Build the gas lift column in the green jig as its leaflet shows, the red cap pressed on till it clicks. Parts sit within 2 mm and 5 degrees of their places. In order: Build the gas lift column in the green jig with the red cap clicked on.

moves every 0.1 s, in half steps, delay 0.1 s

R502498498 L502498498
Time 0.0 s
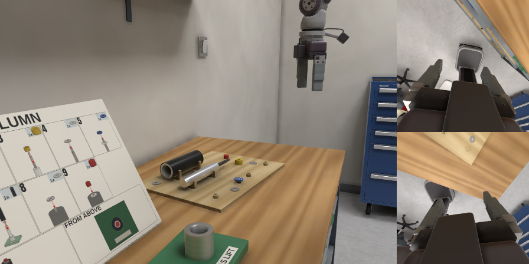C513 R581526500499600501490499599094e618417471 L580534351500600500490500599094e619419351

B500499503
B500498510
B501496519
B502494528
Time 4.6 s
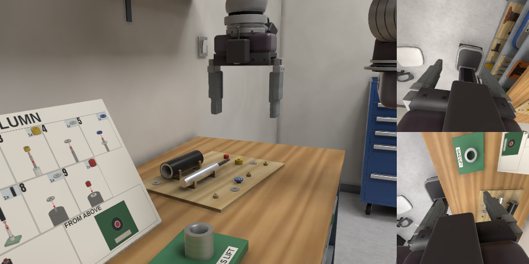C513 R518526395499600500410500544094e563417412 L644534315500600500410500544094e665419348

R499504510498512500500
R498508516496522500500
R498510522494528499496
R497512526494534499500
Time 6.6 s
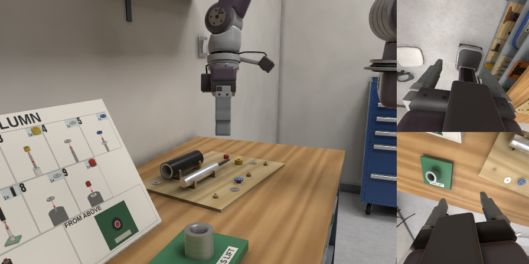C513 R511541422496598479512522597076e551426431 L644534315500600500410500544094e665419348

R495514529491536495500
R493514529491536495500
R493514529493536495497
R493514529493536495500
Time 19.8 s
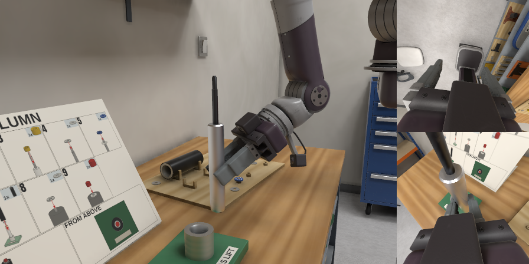C513 R504553393423557472466500594027e543451406 L644534315500600500410500544094e665419348

R474500461
R469500453500500502500
R476498460
R483498474500500502500
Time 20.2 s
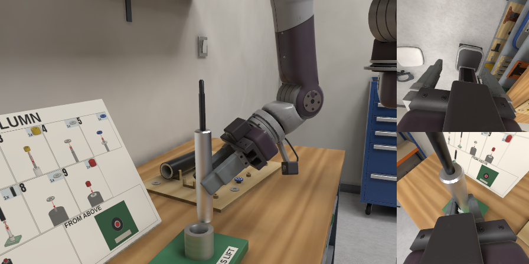C513 R498554384423557472466500594027e543452401 L644535315500600500410500544094e665419348

R493504489
R502512498
R504522502
R504530502
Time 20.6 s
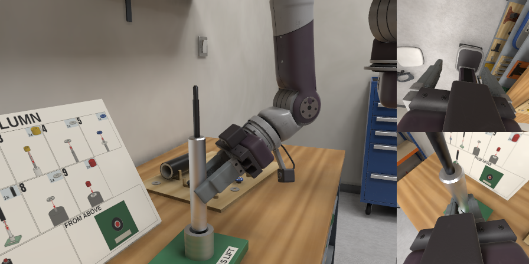C513 R496556381422557472466499594027e543454398 L644534316500600500410500544094e665419348

R504534500
R504534500
R504530502
R504522504
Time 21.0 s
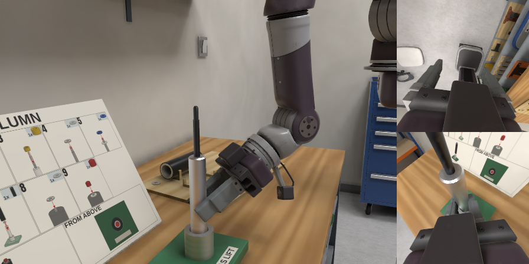C513 R496564381422557472466499594027e541462397 L644534315500600500410500544094e665419348

R504510504
hold
hold
R504498502500500500531
hold
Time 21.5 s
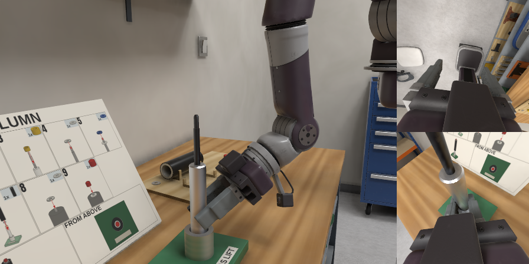C513 R496567381422556472466500594027e540466397 L644534315500600500410500544094e665419348

hold
hold
hold
hold
R515488505
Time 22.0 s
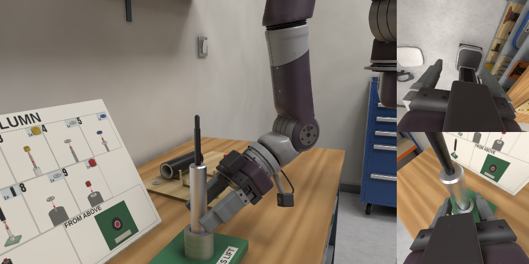C513 R496567381422556472466500594058e540466397 L644534315500600500410500544094e665419348

R530476513
R545466525502502498500
R552464539503506494497
R545478562506512485500
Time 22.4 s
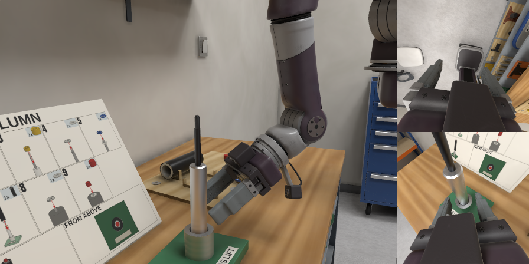C513 R500564383423557472466500594058e542462397 L644535315500600500410500544094e665419348

R529496581510518477500
R520510590509522473500
R518512593507526473500
R518510591505526473500
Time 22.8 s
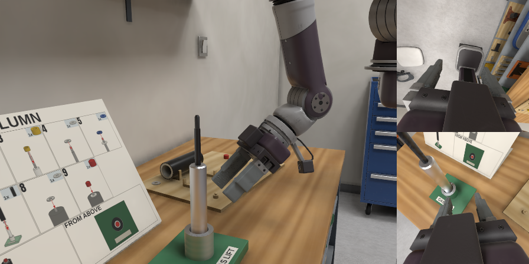C513 R509562399430569484477498597055e542454405 L644534315500600500410500544094e665419348

R520510592503528474497
R520508594501530474500
R520508594501530474500
R520510594499530476500
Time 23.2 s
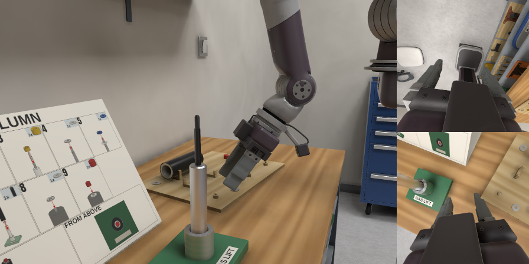C513 R512564418442582498496499600052e540448418 L644535315500600500410500544094e665419348

R520510594498532478496
R520508594498532480500
R520508596496532480500
R520508596496534480500
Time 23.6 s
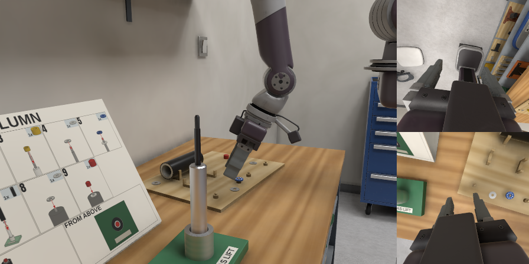C513 R516567438457590507518500598048e540446434 L644534316500600500410500544094e665419348

R521508600496534480497
R521508602494534483500
R523510606492534483500
R521510608492532485500
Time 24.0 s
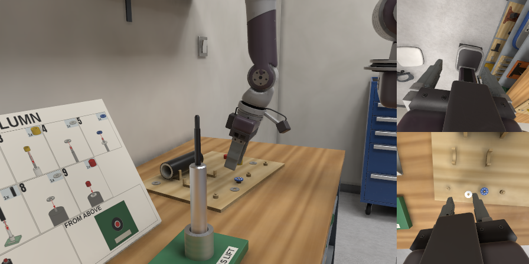C513 R520569459472595511540501591045e543445450 L644534316500600500410500544094e665419348

R521508608495530486496
R521508608495528486500
R522508610493528489500
R521508608493526491500
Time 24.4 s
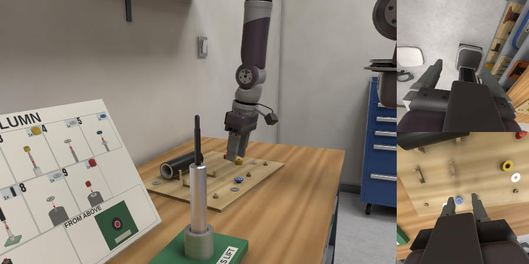C513 R524571482485598510559500580041e548448465 L644534316500600500410500544094e665419348

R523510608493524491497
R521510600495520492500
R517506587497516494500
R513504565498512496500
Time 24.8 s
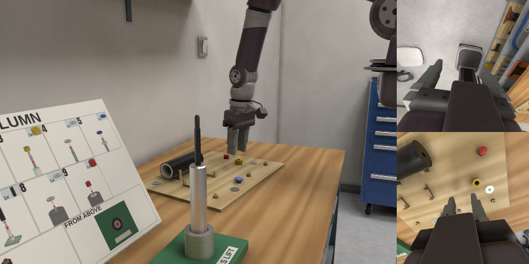C513 R528574504493600506572501569038e553454478 L644534316500600500410500544094e665419348

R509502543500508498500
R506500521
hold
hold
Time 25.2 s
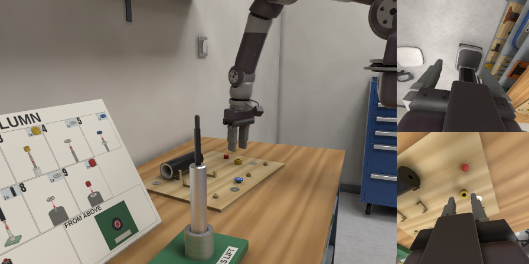C513 R530574514495600505576500565038e556457483 L644534316500600500410500544094e665419348

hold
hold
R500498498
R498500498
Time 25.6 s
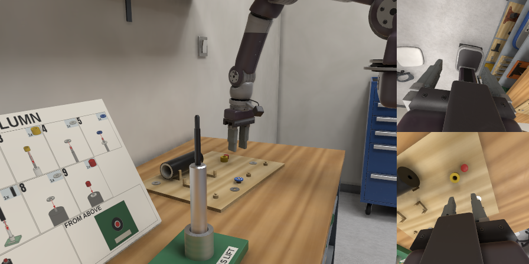C513 R530574514495600506576500565038e556457483 L644534316500600500410500544094e665419348

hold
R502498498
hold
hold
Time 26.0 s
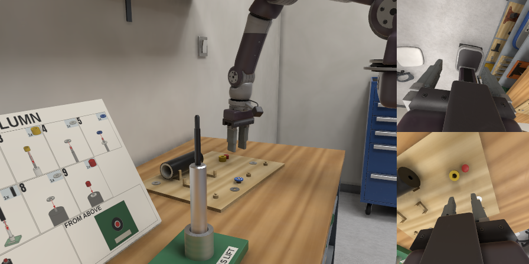C513 R530575513495600506576500565038e555458483 L644534316500600500410500544094e665419348

hold
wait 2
R496500502500506500500
R491500507500514500500
R485502512500522498500
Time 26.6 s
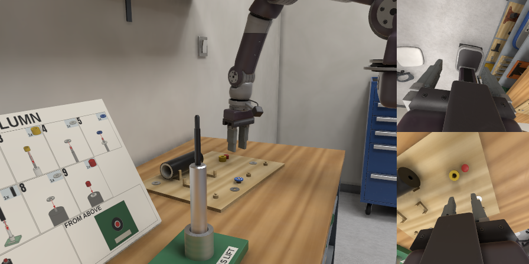C513 R530575513495600506577500564038e555458483 L644534316500600500410500544094e665419348

R480504516500528500500
R476506517500534500500
R472504519500538500500
R472504521500538500500
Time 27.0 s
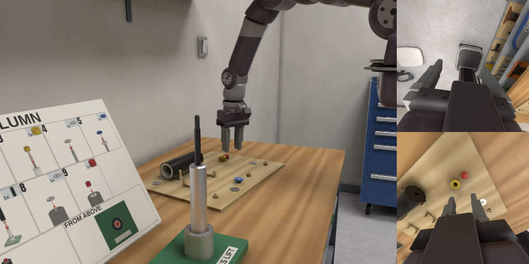C513 R525576517497600506588500547038e553462483 L644534316500600500410500544094e665419348

R474508521500536500500
R479522514502530500500
R487534509502520502500
R494534505502510502500
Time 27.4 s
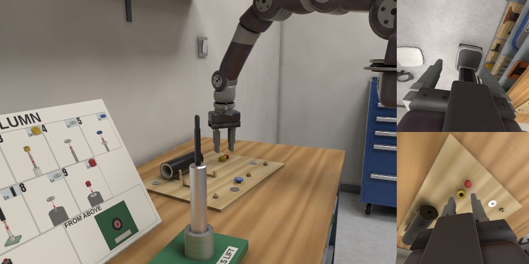C513 R520579521499600506598499522038e550469484 L644534316500600500410500544094e665419348

R498526502
R500514500
hold
hold
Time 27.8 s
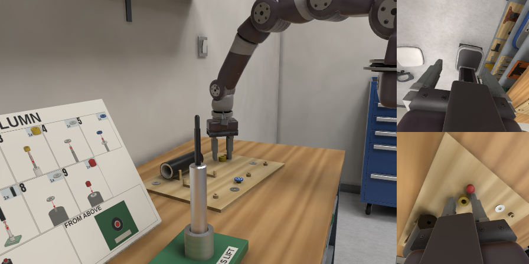C513 R519585522499600507598500518038e550475484 L644534316500600500410500544094e665419348

hold
hold
R502498500500500500462
hold
hold
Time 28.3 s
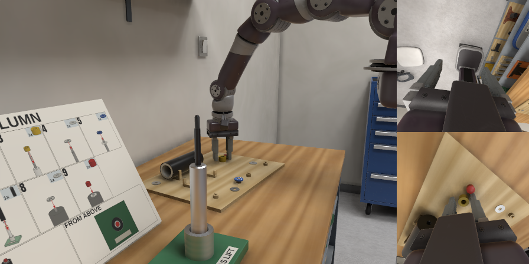C513 R519585522499600507598500518024e550475484 L644534316500600500410500544094e665419348

hold
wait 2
R502482498
R500462496
R498440484498496500500
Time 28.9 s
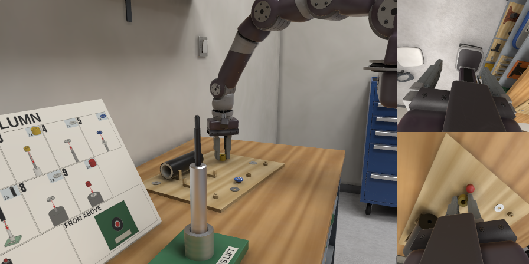C513 R519583522499600507598500518024e550474484 L644534316500600500410500544094e665419348

R496430464498490500500
R493434434500480500500
R489446411500472498500
R485452397498468498500
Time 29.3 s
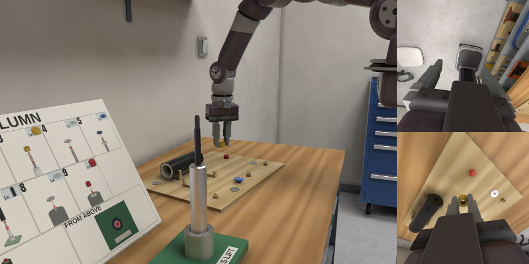C513 R517571515498600507597501525024e550460479 L644534316500600500410500544094e665419348

R485456395498466498500
R485456397498464500500
R485456397498464500500
R485454395496462498500
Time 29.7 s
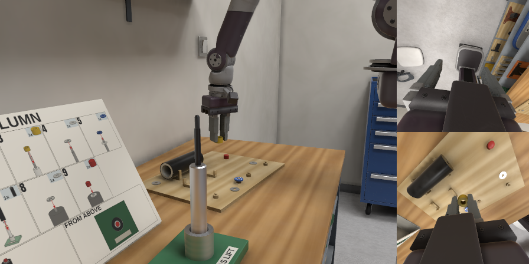C513 R514561493497600507588500548024e547446467 L644534316500600500410500544094e665419348

R487456397496462498500
R486458401498462500500
R486458403498462500500
R488458403498460498500
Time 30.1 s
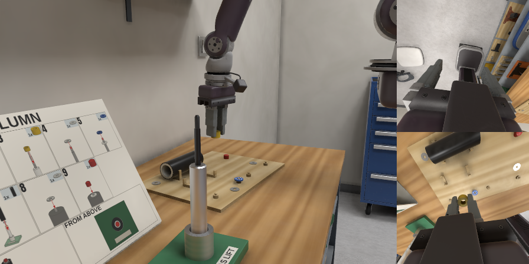C513 R510551469495600505569500573024e547436453 L644534316500600500410500544094e665419348

R488460405498460498500
R486460407498462500500
R486460407498462500500
R486460407498462500500
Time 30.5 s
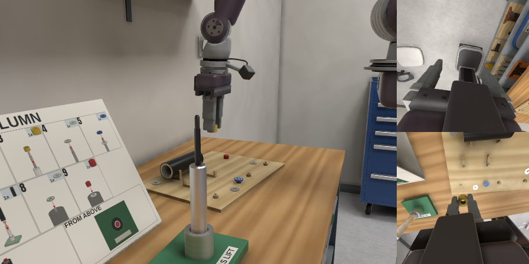C513 R506543449494600504545499589024e548429440 L644534316500600500410500544094e665419348

R488460407498462500500
R488458407498462500500
R488458407498460498500
R486458405498460500500
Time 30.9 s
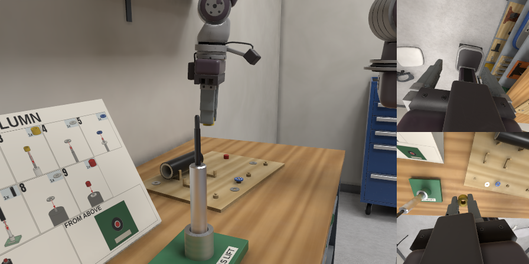C513 R503534429493600502519499598024e551424429 L644534315500600500410500544094e665419348

R486458403498462500500
R486458401498462500500
R485456399498462500500
R487456399498462498500
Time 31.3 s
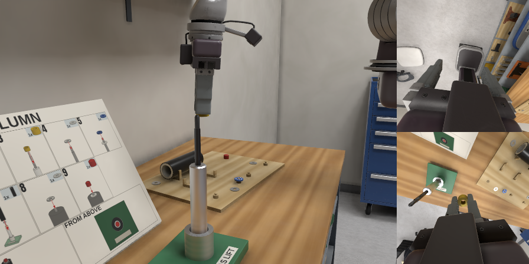C513 R500526409493600500491499600024e554422419 L644534315500600500410500544094e665419348

R487458399498462498500
R486460405498466500500
R489464417498470500500
R492472439498478500500
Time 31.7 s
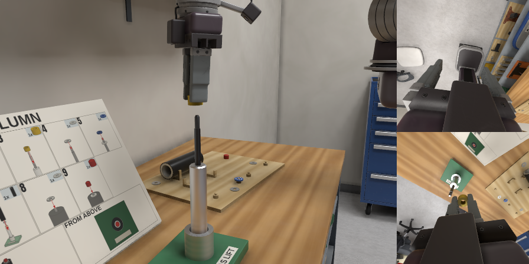C513 R497517388494600499466499594024e555422410 L644534315500600500410500544094e665419348

R496482460498486500500
R498488480
hold
hold
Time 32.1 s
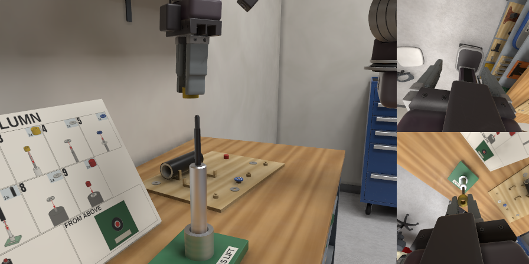C513 R495514381494600497458500591024e554423406 L644534315500600500410500544094e665419348

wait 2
R504498502
hold
R504498504
hold
R504498502
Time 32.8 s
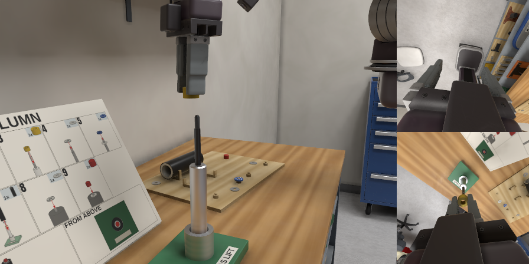C513 R496514381494600497458500591024e555423406 L644534315500600500410500544094e665419348

hold
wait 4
R510510503
R515522506
R513524507
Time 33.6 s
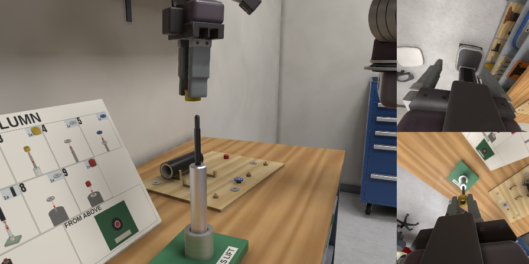C513 R497516381494600497458500591024e555423406 L644534315500600500410500544094e665419348

R508522503
R504520502
R502516502
R502516502
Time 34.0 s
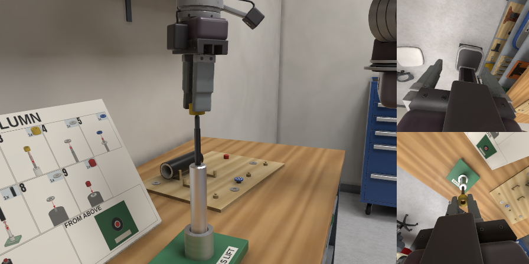C513 R498521382494600497458500591024e554424406 L644534315500600500410500544094e665419348

R504522502
R504528500
R502534500
R502542502
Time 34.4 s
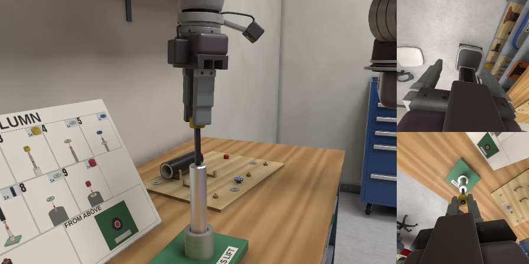C513 R498527382494600497458500591024e552427405 L644534315500600500410500544094e665419348

R502548502
R502548502
R504544502
R504532502
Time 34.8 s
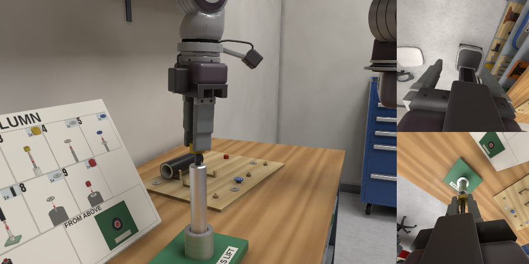C513 R497537382494600497458500591024e548432403 L644534315500600500410500544094e665419348

R504520502
R502508500
R502502500
hold
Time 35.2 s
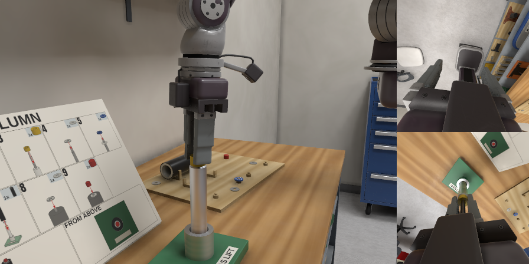C513 R497542382494600497458500591024e546435402 L644534315500600500410500544094e665419348

R504498502
R504498502500500500514
hold
hold
hold
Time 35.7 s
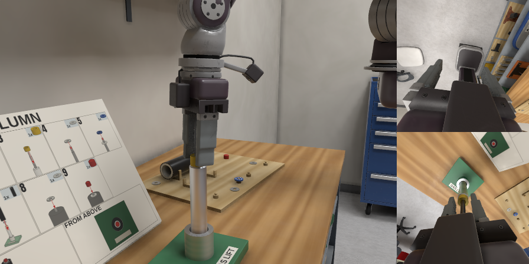C513 R498542382494600497458500591038e546435402 L644534315500600500410500544094e665419348

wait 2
R515486506
R530474515
R547460527
R561458540500502500500e539442524 Le500500502
